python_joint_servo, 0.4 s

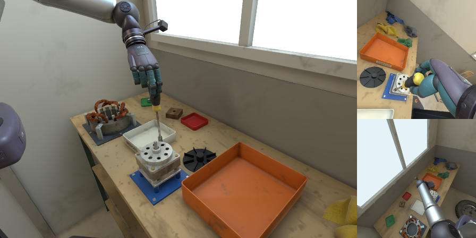R joints -42 50 -71 96 8 59 83, 504 -157 1124, 0 -6 -100, -25 -97 5, 26, tips 13 24 126, 23 65 124, 4 65 125, -10 40 66, -22 39 59. Torso joints 797. Base. Camera 221 -652 1360, 51 69 -51, 78 -62 -5
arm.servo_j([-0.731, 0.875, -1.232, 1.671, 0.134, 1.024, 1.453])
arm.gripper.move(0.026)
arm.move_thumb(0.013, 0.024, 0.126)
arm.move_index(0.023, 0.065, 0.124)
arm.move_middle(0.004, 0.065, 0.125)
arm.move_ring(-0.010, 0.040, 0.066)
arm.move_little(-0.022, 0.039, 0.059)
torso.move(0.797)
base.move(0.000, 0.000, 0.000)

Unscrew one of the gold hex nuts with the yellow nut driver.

arm.servo_j([-0.781, 0.766, -1.218, 1.803, 0.060, 0.773, 1.265])
arm.gripper.move(0.011)
arm.move_thumb(0.016, 0.037, 0.123)
arm.move_index(0.021, 0.053, 0.121)
arm.move_middle(0.004, 0.064, 0.125)
arm.move_little(-0.021, 0.039, 0.059)
